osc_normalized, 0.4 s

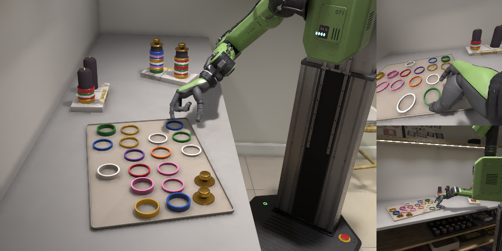R 438 -304 862, 59 34 -73, 50 -87 0, 44, tips 15 6 125, 15 87 125, 6 43 74, -10 40 66. Base. Camera 1401 349 1450, -74 -49 -47, -57 82 5

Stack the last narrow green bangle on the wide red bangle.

[0.157, 0.046, -0.149, 0.000, 0.001, 0.027, 0.09, 0.000, 0.000, 0.000, 0.000, 0.000, 0.000, 0.000, 0.000, 0.000, 0.000, 0.000, 0.000, 0.000, 0.000, 0.000]
